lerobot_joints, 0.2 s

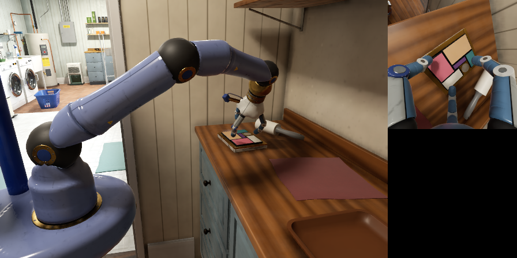R joints 24 53 44 65 -4 63 -15, 666 109 81, 9 51 -85, 92 28 26, 86, tips 0 -51 147, 43 25 146, -45 26 147. Torso joints 474. Base. Camera 102 -636 409, 41 84 -34, 90 -44 -2
{"j1.pos": 23.8, "j2.pos": 53.4, "j3.pos": 43.9, "j4.pos": 64.7, "j5.pos": -3.7, "j6.pos": 62.9, "j7.pos": -15.4, "grip.pos": 61, "thumb_x.pos": 0.0, "thumb_y.pos": -51.3, "thumb_z.pos": 146.6, "index_x.pos": 43.4, "index_y.pos": 25.1, "index_z.pos": 146.4, "middle_x.pos": -44.8, "middle_y.pos": 25.5, "middle_z.pos": 146.9, "t1.pos": 474.3, "forward.pos": 0.0, "left.pos": 0.0, "turn_left.pos": 0.0}

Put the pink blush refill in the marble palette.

{"j1.pos": 28.2, "j2.pos": 49.5, "j3.pos": 46.9, "j4.pos": 67.2, "j5.pos": -0.1, "j6.pos": 65.0, "j7.pos": -16.6, "grip.pos": 69, "thumb_x.pos": 0.0, "thumb_y.pos": -59.3, "thumb_z.pos": 146.6, "index_x.pos": 51.4, "index_y.pos": 30.1, "index_z.pos": 146.4, "middle_x.pos": -51.8, "middle_y.pos": 29.5, "middle_z.pos": 146.9, "t1.pos": 474.3, "forward.pos": 0.0, "left.pos": -0.2, "turn_left.pos": 0.0}
